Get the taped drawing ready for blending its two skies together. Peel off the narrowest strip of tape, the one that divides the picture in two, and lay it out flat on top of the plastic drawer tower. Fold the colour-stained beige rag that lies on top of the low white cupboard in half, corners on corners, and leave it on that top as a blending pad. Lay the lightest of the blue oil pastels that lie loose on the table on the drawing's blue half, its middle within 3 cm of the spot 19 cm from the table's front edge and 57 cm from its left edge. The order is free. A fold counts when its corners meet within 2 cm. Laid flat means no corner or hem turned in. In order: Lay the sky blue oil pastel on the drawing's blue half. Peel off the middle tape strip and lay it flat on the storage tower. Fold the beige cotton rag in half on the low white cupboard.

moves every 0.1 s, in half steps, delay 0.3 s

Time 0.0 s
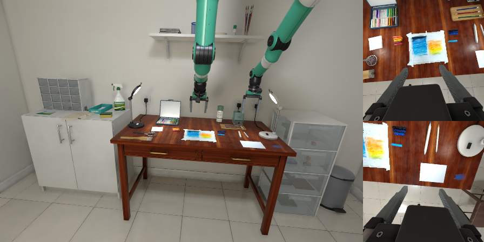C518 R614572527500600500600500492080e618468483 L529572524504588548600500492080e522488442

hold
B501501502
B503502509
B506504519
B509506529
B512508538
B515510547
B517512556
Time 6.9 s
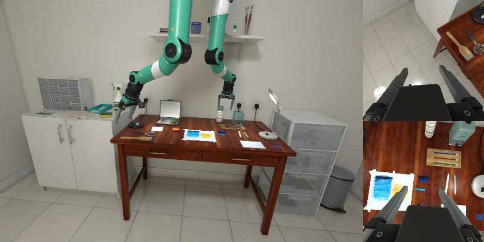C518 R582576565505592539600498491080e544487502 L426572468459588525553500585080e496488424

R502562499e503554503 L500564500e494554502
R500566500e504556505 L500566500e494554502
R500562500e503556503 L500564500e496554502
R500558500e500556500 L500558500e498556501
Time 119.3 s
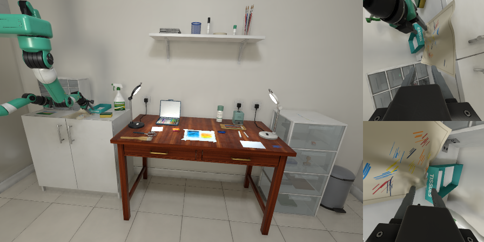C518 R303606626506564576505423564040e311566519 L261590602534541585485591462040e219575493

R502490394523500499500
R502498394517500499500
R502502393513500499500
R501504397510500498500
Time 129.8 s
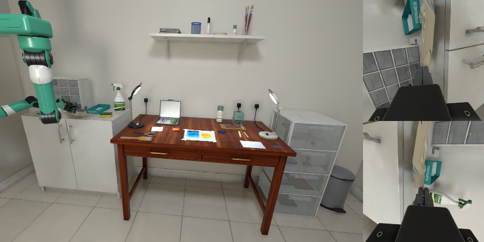C518 R300596599508542590503409542002e318575487 L252595603507542590497591458001e220575493

R501506574491500499500 L511506576489500500500
R500518572486500502500 L511518576486500502500
R502528571481500502500 L513530575481500502500
R501532567479500502500 L511536571479500502500
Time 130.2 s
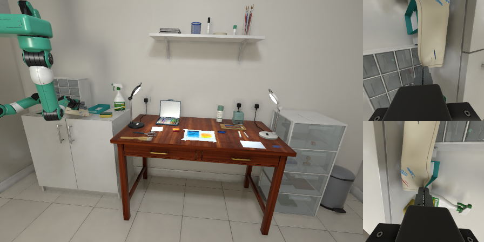C518 R301595611508544589503410544002e314573498 L254593615507544590496590456001e225574504

R501532558479500502500 L511538561479500502500
R499532548479500502500 L508536549479500502500
R499532538479500502500 L507536541481500502500
R498530531481500502500 L506534534480500500500
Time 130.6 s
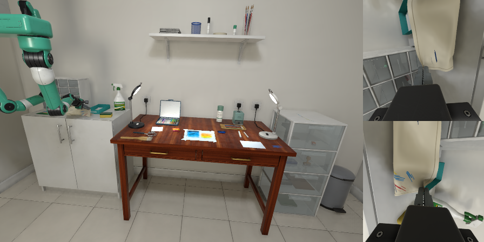C518 R301600622507553584504415553002e311569511 L256598627506553585495585447001e230569518

R499520522 L504524524
R498510512492500501500
R499504503
hold
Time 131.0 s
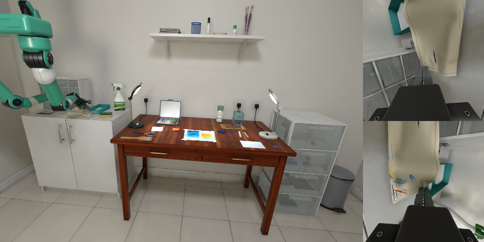C518 R301605628507562578505421561002e310565520 L257604633506562579495579439001e232565527

hold
L500500500
hold
hold
hold
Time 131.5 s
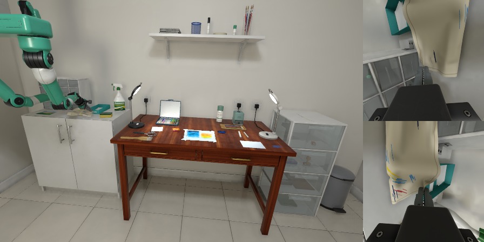C518 R300605629507563577505422563002e310564521 L257604633506562578495578438001e232565528

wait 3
R500502500 L501502502498500501500
R500508504496498500500 L502510510492500501500
R498514512492498501500 L503518523486502502500
R498518516487500501500 L505524533481502502500
R499518518486500502500 L506526534481502502500
R499520513486500502500 L503524527481500502500
R500520511486500502500 L502522521483500501500
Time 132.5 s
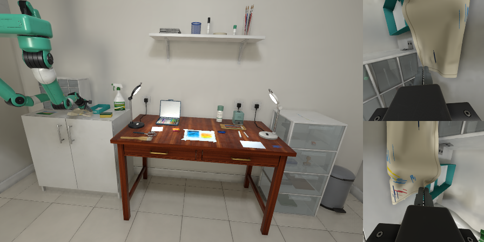C518 R300606629506565576505424565002e310563524 L257606635506566575494575435001e234561533

R499518509486500502500 L502518514483500501500
R499516509486500502500 L501516513486500502500
R500512504489500500500 L501512508
R499506503 L502506504494500501500
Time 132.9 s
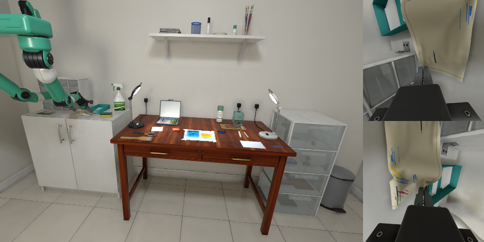C518 R300610632506571571506429570002e309559530 L258610640506573568494568427001e236554541

hold
hold
L500500500
hold
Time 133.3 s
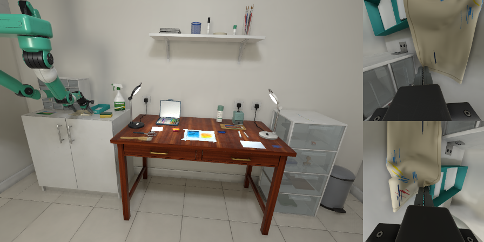C518 R300611633505574567506433574002e309557533 L258612641505577564493564424001e237550545

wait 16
R499498498500500500513 L501498502500500500513
R501496497 L499496503
R501494497 L500494504502500499500
R501494497503500501500 L500494504
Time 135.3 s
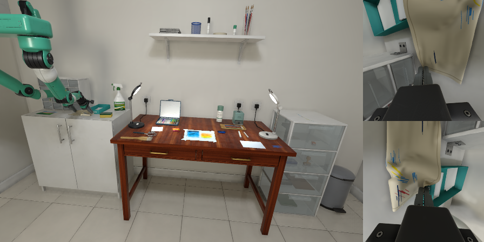C518 R300611633505574567506433574004e309557533 L258612641505577564493564423001e237550545

R500492500504500500500 L502492504
R500490500506500499500 L501490502504500500500
R500488500508500499500 L501488502
R500486500511500500500 L500488500506500499500
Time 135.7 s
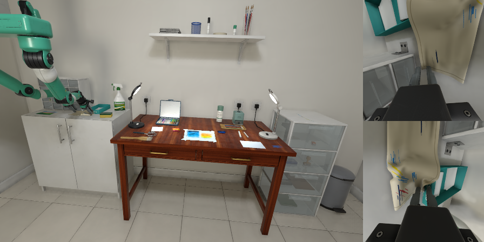C518 R300610632505574567506433574015e309558531 L258611642506576564494565424014e237550545

R500484496513500499500 L499482498513500499500
R500476496517500499500 L499478494519500498500
R501472491521500498500 L500472489523500497500
R501470487523500499530 L499470483525500498530
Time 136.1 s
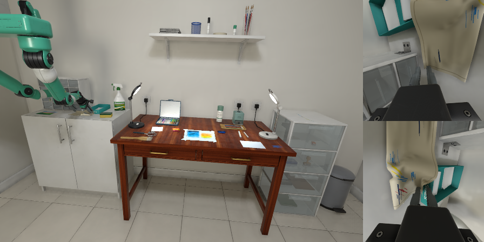C518 R300608632505570571506429570015e309560529 L258609642506574567494567426014e236552543

R500466480525500498500 L496464476527500497500
R500460474525500498500 L497458467530500498500
R499456468527500497500 L493454459532500497500
R499456468525500498500 L495456459530500498500
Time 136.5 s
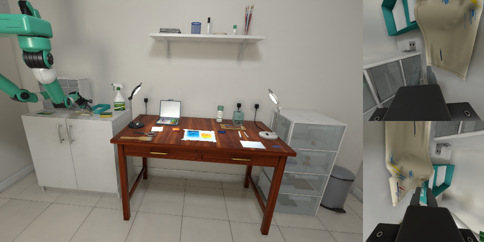C518 R300603630506560580505420560027e310564522 L258603639507563577495578437037e234560535

R500468476519500498500 L495468469523500497500
hold
hold
hold
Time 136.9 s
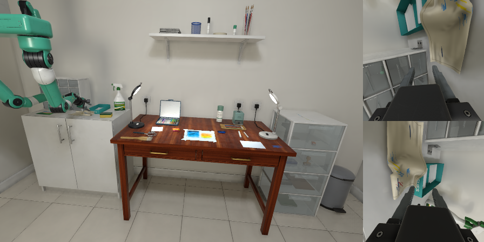C518 R300597625507550586504413550045e311569513 L257597633507552585495586449044e231567523

L500500500
hold
hold
hold
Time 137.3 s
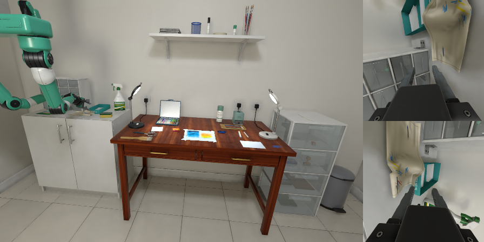C518 R300596625507548587504412548045e311569512 L257596632508550587496587451044e231568522

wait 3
R501506513496502500500 L501510508494500501460
R502512525489502500500 L505520517488498503460
R502516536485502500500 L507528525484498503460
R504516540483500501500 L508530529481498502468
R503518538481500502500 L507530527481500502500
R505520537481500502500 L507530527481500502500
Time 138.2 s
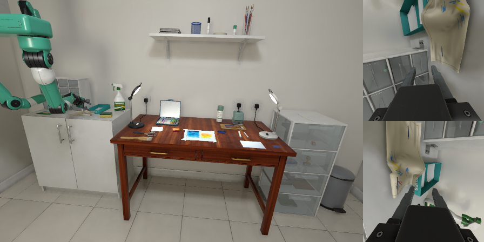C518 R300597627507551586504414551045e310567516 L257598634507553585496585448025e232566526

R503518538481500502500 L506530528481500502500
R502520536481500502500 L507530527481500502500
R503524527481500502500 L505532522481500502500
R502528521481500502500 L503530518481500502500
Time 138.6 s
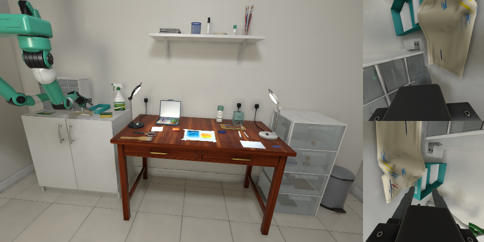C518 R301600633507559580505419559045e309562526 L259603639506561579495579439000e235560534

R502532514481500502500 L502532514481500502500
R500530511484500503500 L502530510483500501500
R501526506486500502500 L501524506486500502500
R501518502 L501516502
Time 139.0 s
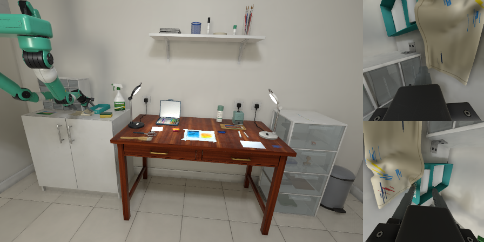C518 R301604638507567574506426567045e309556534 L259608642505569572494572431000e237553542

R500514500494500501500 L500512500494500501500
R500510500 L498510501
R500508500 L494508502
L490504502498500501500
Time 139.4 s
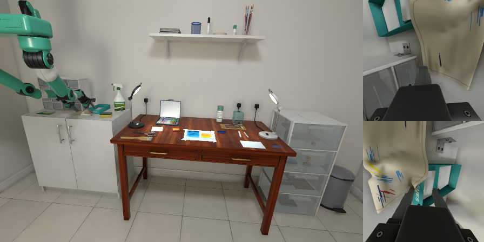C518 R301608639506573568506431572045e308552538 L260612643505574567494567426000e238548547

L487502501
L485500500
L485502500
L485500500
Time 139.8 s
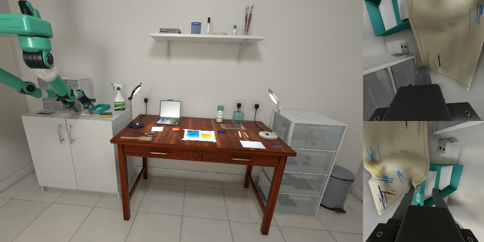C518 R301609639506573568506432573044e308551539 L259613644505575566494566425000e238547548

L489500500
hold
hold
hold
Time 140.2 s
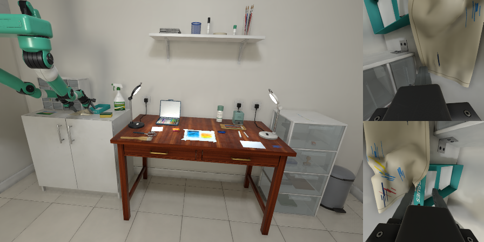C518 R301609639506573568506432573044e308551539 L257613644505575566494566425000e236548548

hold
hold
hold
hold
